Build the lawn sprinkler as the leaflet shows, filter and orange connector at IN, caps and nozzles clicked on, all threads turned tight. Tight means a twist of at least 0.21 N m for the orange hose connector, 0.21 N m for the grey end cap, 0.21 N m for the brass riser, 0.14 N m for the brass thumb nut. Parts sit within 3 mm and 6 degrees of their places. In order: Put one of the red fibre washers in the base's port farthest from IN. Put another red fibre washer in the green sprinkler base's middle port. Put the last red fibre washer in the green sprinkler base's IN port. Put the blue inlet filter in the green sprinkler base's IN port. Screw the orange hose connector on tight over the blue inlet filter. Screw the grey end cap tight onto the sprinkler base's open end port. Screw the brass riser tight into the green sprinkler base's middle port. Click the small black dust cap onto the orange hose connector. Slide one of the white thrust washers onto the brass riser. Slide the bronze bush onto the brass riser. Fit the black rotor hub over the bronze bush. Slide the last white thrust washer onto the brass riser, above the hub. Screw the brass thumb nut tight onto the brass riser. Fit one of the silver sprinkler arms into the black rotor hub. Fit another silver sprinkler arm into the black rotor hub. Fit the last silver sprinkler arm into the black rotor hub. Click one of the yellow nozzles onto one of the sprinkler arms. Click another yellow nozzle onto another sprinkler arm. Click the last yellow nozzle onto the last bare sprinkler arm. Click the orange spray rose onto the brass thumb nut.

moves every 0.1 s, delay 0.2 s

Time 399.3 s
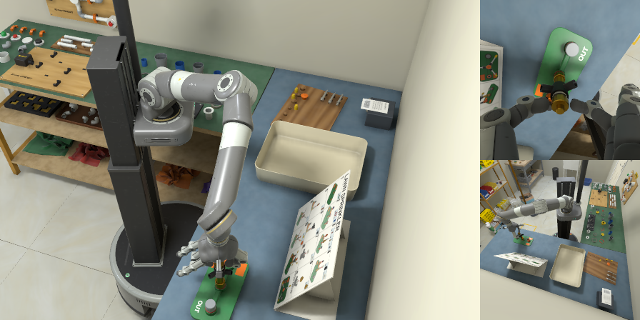C545 R486819454496599514401498490034t500470657i530615665m500527660r470621660e500717537

R501500502499447499500r500501499
R501499501499447499500i500505496
R500499501499446499500i500505496
R500499501499446499500i500505495
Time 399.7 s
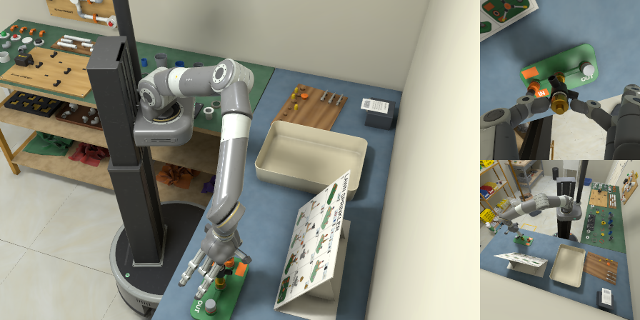C545 R486819454490599505440498420034t500470657i530618663m500527660r470624657e496709540

R500499501500447498500i500504496
R499500500500447498500i500504496
R499500500500447498500
R500499501501447499500
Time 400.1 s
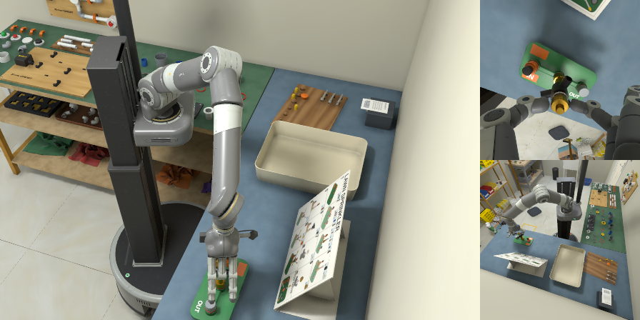C545 R487819454492600496519498402034t500470657i530621660m500527660r470625657e488699541

R500499501501447499500
R500500501501447499500
R500500500502448499500i500505496e477495489
R500499500502448500500
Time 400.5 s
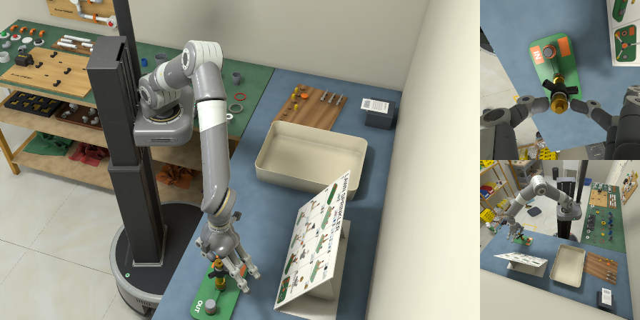C545 R487819454499600493585497447034t500470657i530621660m500527660r470625657e475691538

R500500500502447500500
R499500500502447500500i500501499
R499500500502447500500
R500500500501447501500
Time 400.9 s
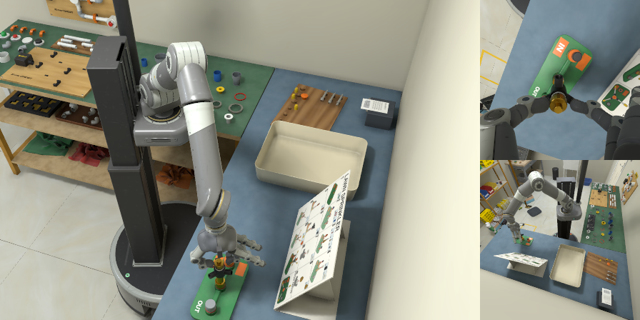C545 R487819454504600497597497526034t500470657i530625657m500527660r470625657e465690533

R500500500501447501500t500503500m500497500
R500500501501451501500t500505500m500495500
R499500500501459501500e487504491
R500500501501475501500t500499500m500495500
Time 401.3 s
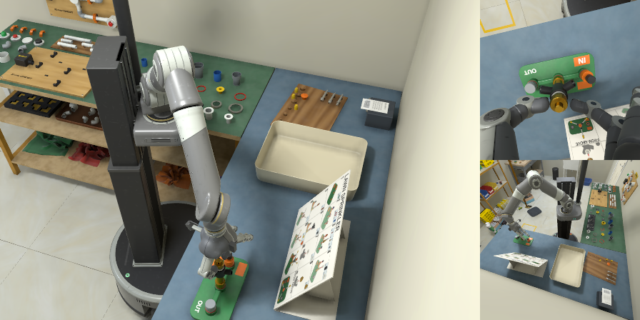C545 R487819454503600502547497588033t500471657i530625656m500527660r470625657e457691528

R501500501500494500500t500499500m500499500
R501500501500515500500t500502499i500497503m500495498r500498502
R501500500500532500500t500506497i500493506m500491495r500494505
R501500500500544500500t500509496i500493506m500487493r500493506
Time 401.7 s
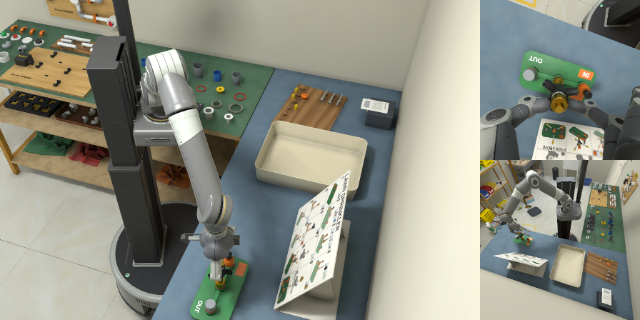C545 R486819454501600503509497600027t500472658i530625656m500523660r470625657e453692526

R500500500500551500500i500492506m500488494r500492506
R500499500500553500500t500509497i500492506m500487495r500492506
R500499500500554500500t500509497i500492506r500492506
R500499500500554500500i500492505r500492505
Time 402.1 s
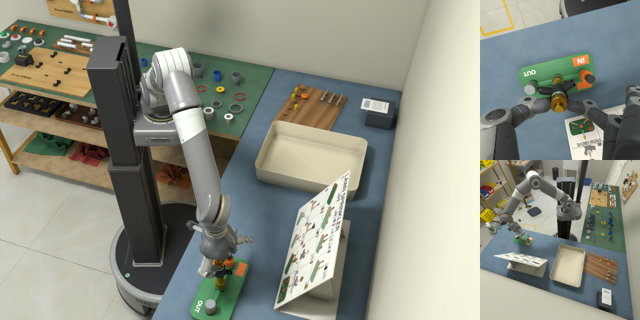C545 R487819454503600502565496576024t500473657i530618663m500521659r470618662e458692528

R500499500500553500500i500492505r500492505
R500500500500553500500i500492505r500492505
R500500501500553500500i500492505r500492505
R500500501500553500500i500492505r500492505
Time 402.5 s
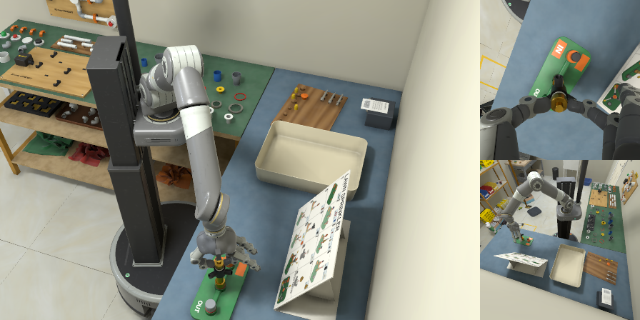C545 R487819454504600500600496503024t500474657i530608669m500521659r470608669e465691531

R500500501500553500500i500494503r500492504
R500500501500553500500
R500500501500553500500
R500500501500553500500i500498501r500497501
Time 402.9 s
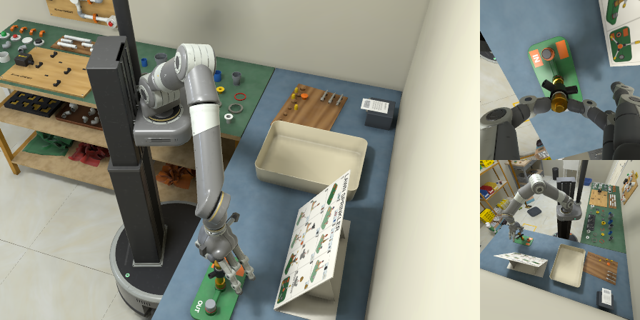C545 R486819454503600497570496429024t500474657i530600675m500521660r470599674e473692535

R500500501501554500500
R500500501501554500500
R500500501500553501500
R500500501500553501500
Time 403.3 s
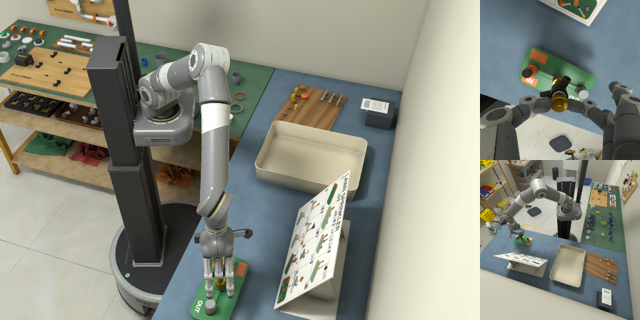C545 R486819454500600497495497400024t500474657i530597676m500521660r470595676e483696539

R500500501500553500500
R500500501500553500500
R500500500500553500500
R500500500500553500500
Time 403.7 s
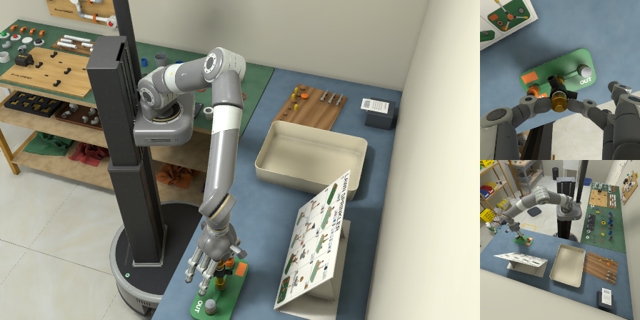C545 R486819454498600498423497436024t500474657i530596676m500521660r470594676e493702542

R500500501500553500500
R500500501500553500500e519525504
R500500500500553500500
R500500500500553500500
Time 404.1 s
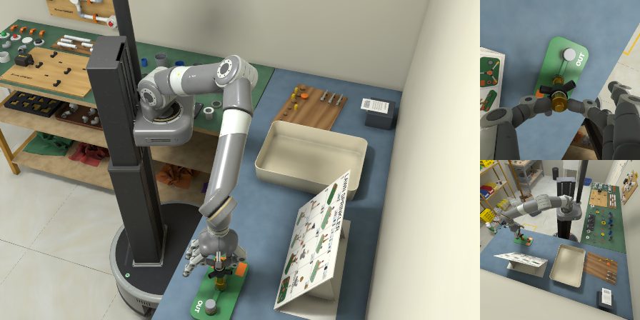C545 R486819454497600500401497512024t500474657i530596676m500521660r470594676e501711544

R500500500500553500500
R500500500500553500500
R500500500500553500500
R500500500501548500500
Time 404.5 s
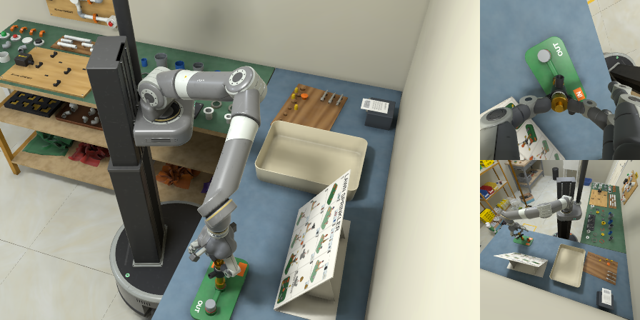C545 R486819454498600502441497581024t500474657i530596676m500521660r470594676e508722545

R500500500501541500500
R500500500500525500500
hold
R500500501500501500500
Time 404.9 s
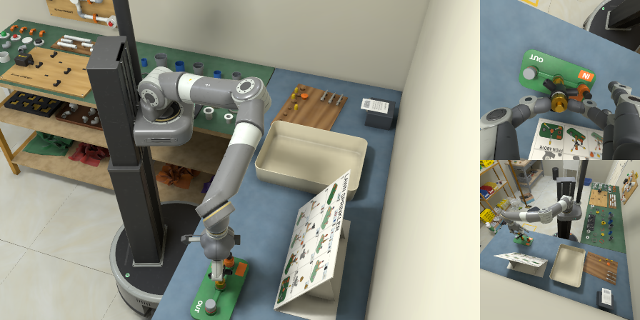C545 R486819454500600504511496599024t500474657i530596676m500521660r470594676e512731545

hold
hold
R500500500500499500500t500507497i500499500m500489495
Rt500503499m500496498
R500500501500498500500t500499500i500501500m500501500
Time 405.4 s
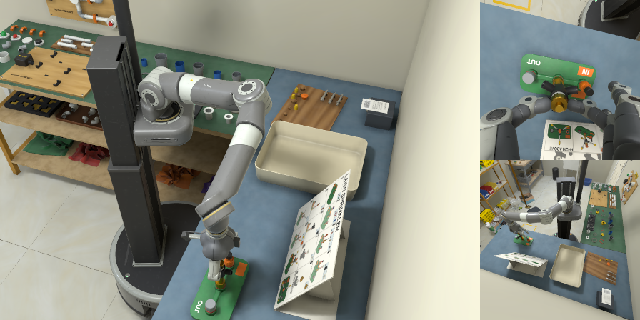C545 R486819454501600504519496598024t500474657i530596676m500521660r470594676e512732545

R500500501500496500500t500498500i500501500m500502500
R499500500500483500500t500497500m500503500
R499500500499468500500t500496500m500503500
R499500500499456500500m500503500e494483500
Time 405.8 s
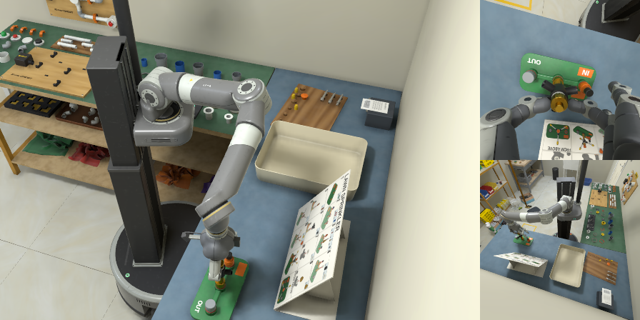C545 R486819454501600504515496599027t500472658i530597676m500523660r470594676e512732545

R500500501500449500500t500499500i500506497m500503500r500507497
R500499500500447500500i500515491r500516491
R500499499500447500500i500516490r500517491
R500499500500446500500i500515490r500516490
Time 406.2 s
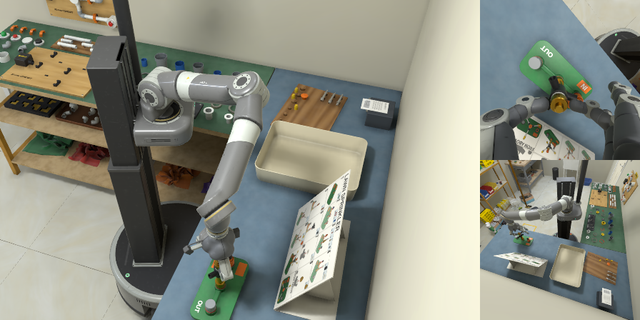C545 R486819454498600503454497589034t500469658i530597676m500526660r470595676e509724545

R500499500500446500500i500515489r500514490
R499500500500446500500i500512491r500512490
R499500500500447500500i500508493r500509493
R500499500500447500500
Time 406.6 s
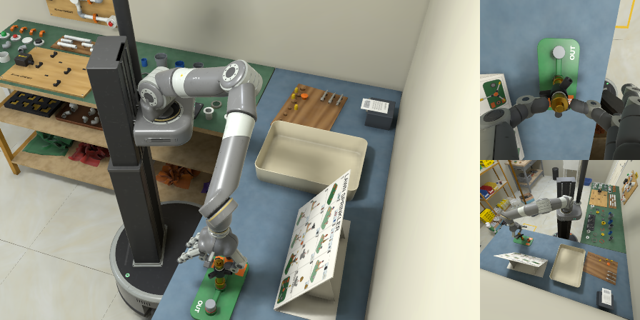C545 R486819454497600501403497526034t500470657i530616664m500527660r470615665e503713544

R500499500500446500500i500501499r500503498
R500500500500446500500i500505496e482483496
R500500499500447500500i500505496
R501500500500447500500
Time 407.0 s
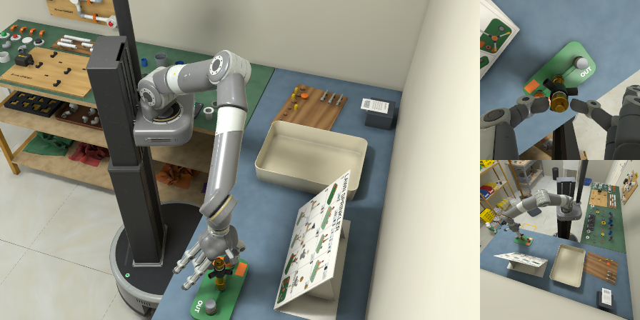C545 R486819454497600498416497446034t500470658i530620661m500527660r470625657e494704542

R500499500500446500500
R500499500500446500500
R500500500500447500500
R500500500500447500500
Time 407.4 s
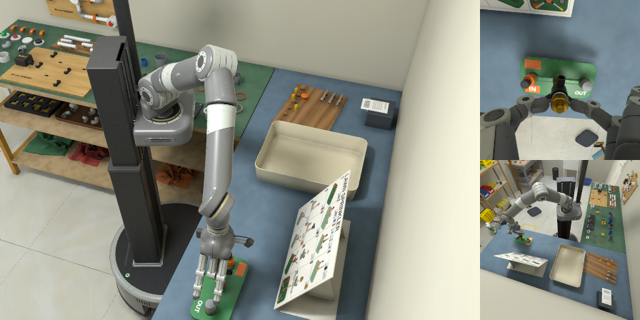C545 R486819454499600497484497401034t500470658i530624658m500527660r470625657e485697539

R500499500500447499500
R500499501500446500500
R501500501500446500500
R501500500500447500500
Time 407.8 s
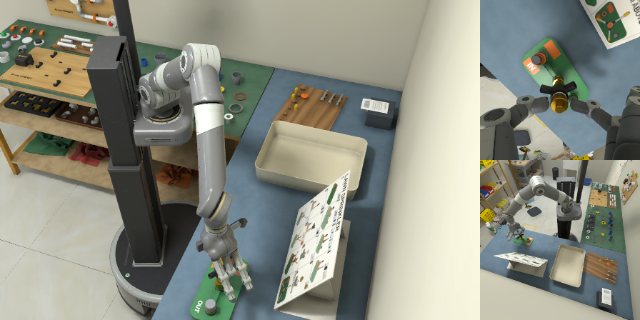C545 R486819454502600497561496421034t500470658i530623658m500527660r470625657e474692535

R500500500500447500500
R499500501501446500500
R499500501501447500500
R500500500500447500500
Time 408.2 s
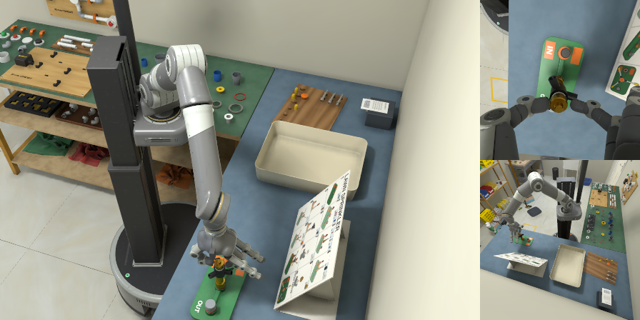C545 R487819454503600499600496493034t500470658i530623658m500527660r470625657e465691531

R500500500500446500500
R500500501500446500500e488502494
R500500501500448500500t500504500m500496500
R500500501500453500500t500505500m500495500
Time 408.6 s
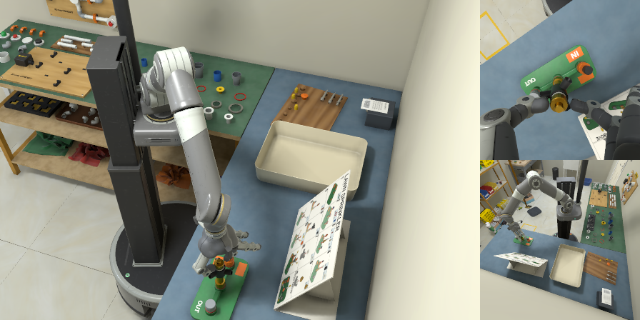C545 R487819454502600502572497569034t500470658i530623658m500527660r470625657e457692527

R499500500500460500500m500495500e483503492
R500500500500477500500t500499500m500495500
R501500500500496500500m500499500
R502500501500517500500t500502498i500500499m500494497r500498501
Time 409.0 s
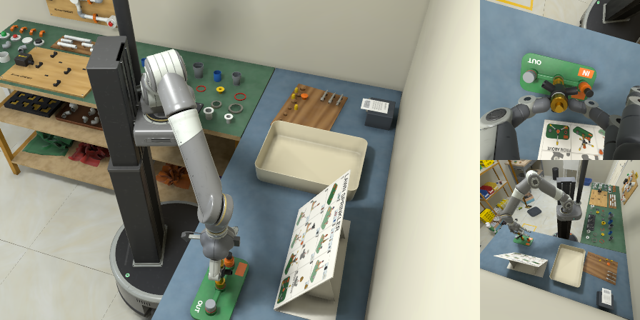C545 R486819454500600503508497600028t500473658i530623658m500524660r470625657e451693525

R501500500500534500500t500506497i500496503m500490495r500495505
R499500500500545500500t500509496i500493506m500486493r500492507
R500500500500551500500i500492506m500488494r500492506
R500499500500554500500t500509497i500494504m500487494r500492506
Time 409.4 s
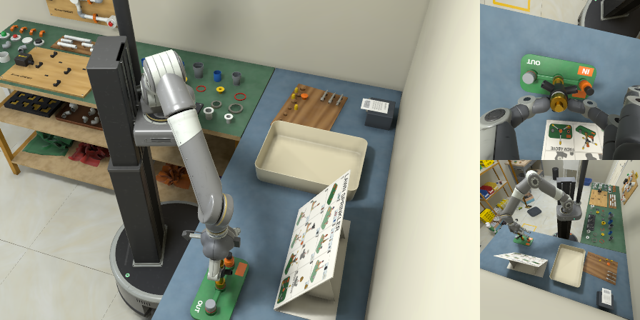C545 R487819454501600503528497596026t500472657i530620661m500521659r470623659e452693525

R500499500500554500500i500495504r500492506
R500500500500553500500t500509497i500493504r500492505
R500500500500553500500i500492505r500492505
R500499501500554500500i500495503r500492505
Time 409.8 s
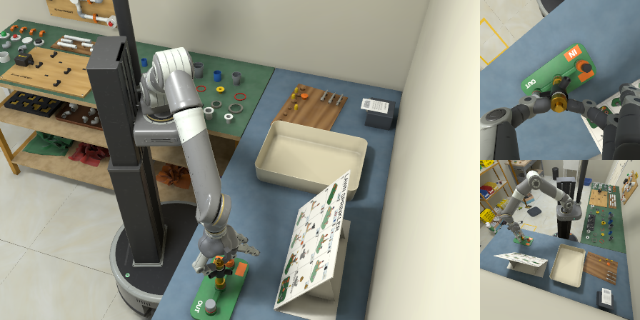C545 R487819454503600502589497546024t500473657i530611668m500520659r470613666e458692528

R500500501500554500500i500494503r500492505
R500500501500553500500r500492504
R500500501500553500500
R500500501500553500500i500496502
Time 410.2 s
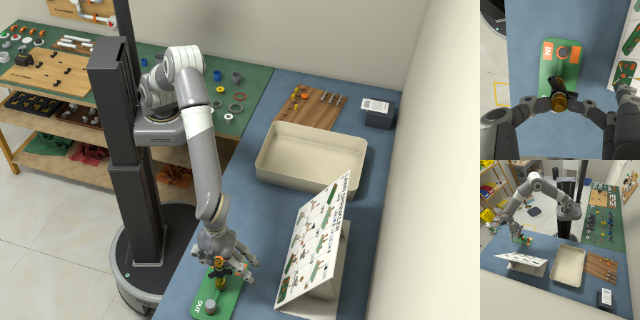C545 R487819454503600499594497466024t500474657i530604672m500521659r470604672e466691532

R500500501500554500500i500495502m500486494r500496501
R500500501500554500500
R500500501500553501500
R500500501500553501500
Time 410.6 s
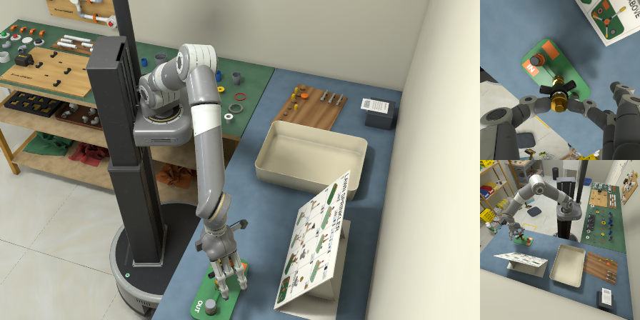C545 R486819453502600497538497408024t500474657i530598675m500521660r470597675e474693535

R500500501500553500500
R501500501500554500500
R501500501500554500500
R500500501500553501500
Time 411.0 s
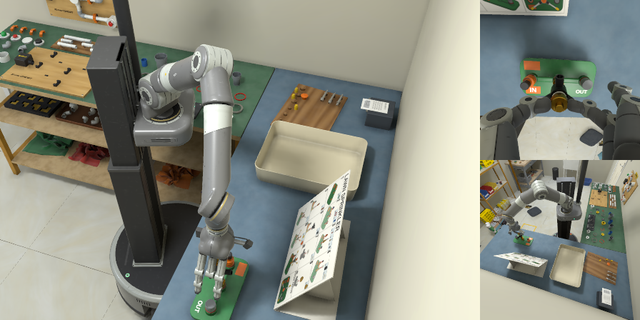C545 R486819454499600497458497409024t500474657i530595676m500521660r470595676e484697539

R500500501500553501500
R500500500500554500500
R500500500500553500500
R500500500500553500500
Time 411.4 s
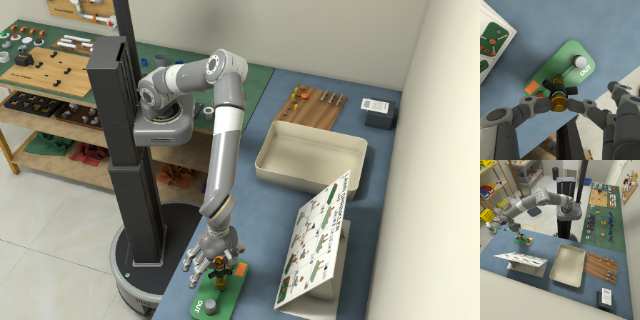C545 R486819454497600499405497469024t500474657i530595676m500521660r470595676e494704542

R500500500500553500500
R500500500500553500500e518524504
R500500500500554500500
R500500500500554500500
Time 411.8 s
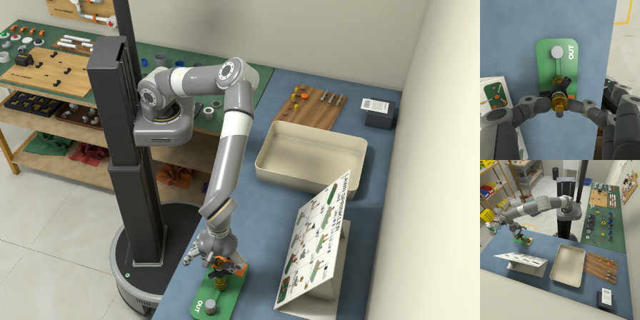C545 R486819454497600502413497549024t500474657i530595676m500521660r470595676e502713543

R500500500500552500500
R500500500500548500500
R500500500500540500500e511525502
R500500500500523500500
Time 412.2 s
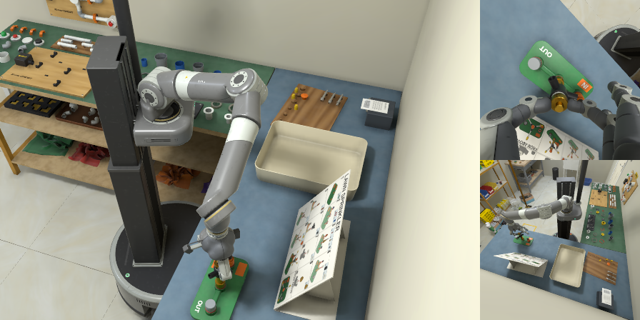C545 R486819454500600503477497597024t500474657i530595676m500521660r470595676e509724545

hold
hold
hold
hold
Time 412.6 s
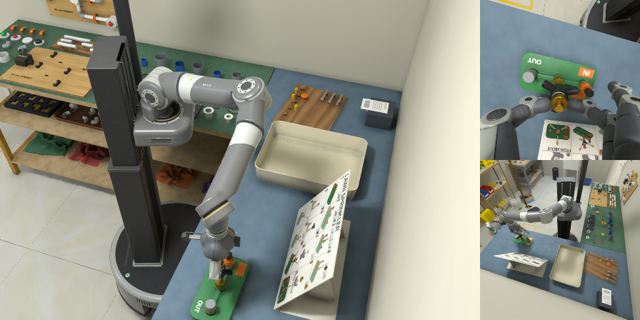C545 R486819454501600503515497599024t500474657i530595676m500521660r470595676e512731546

R499500501
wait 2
R499500501t500504498m500493497
R499500501500499500500t500501500m500499500
Rt500498500m500501500
R499500501500496500500t500497500m500503500
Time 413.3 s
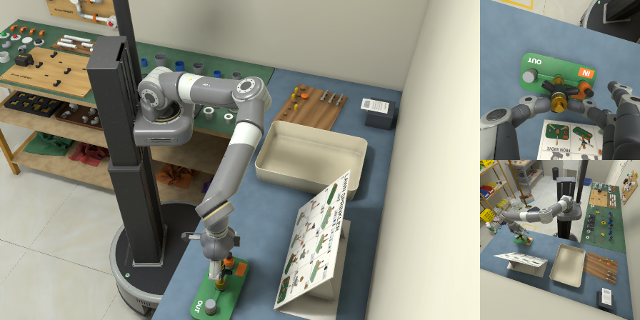C545 R486819454501600503514497599024t500474658i530595676m500521660r470595676e512730546

R499501501500483500500t500496500m500504500
R499500500500468500500i500502499m500504500r500502499
R499500500500456500500t500497500
R500500500500450500500t500499500i500507497m500502500r500507497
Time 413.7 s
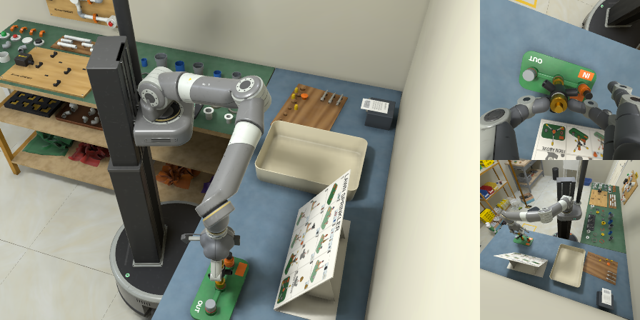C545 R486819454500600503502497600030t500471658i530595676m500524660r470595676e511729545

R500499500500447500500t500501500i500515491r500517491
R500499500500446500500i500517490r500520488
R499499500500446500500i500516489r500516490
R500500500500446500500i500513491r500513491
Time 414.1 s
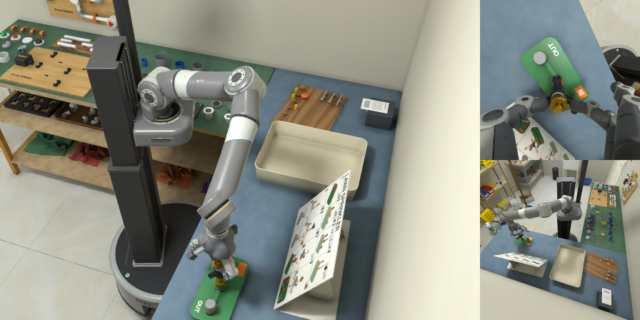C545 R486820454498600503434497575035t500469658i530602673m500527660r470602673e506719544

R500500499500447500500i500510492r500509493
R500500500500447500500i500508494r500506495e485482498
R500499500499447500500
R500499500499446500500r500505496
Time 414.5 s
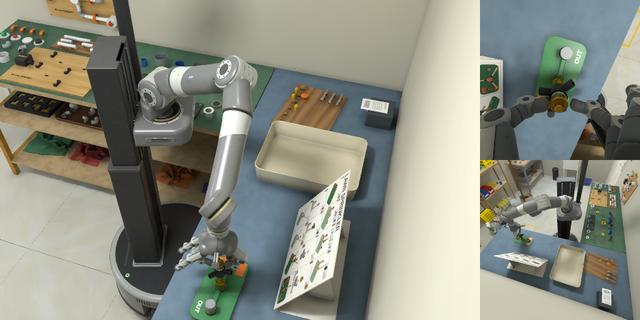C545 R486820454497600500400497502034t500470658i530620661m500527660r470622660e499709543

R500499500500446500500
R500500499500447500500r500504496
R501500499500447500500r500501499
R500499500500447500500
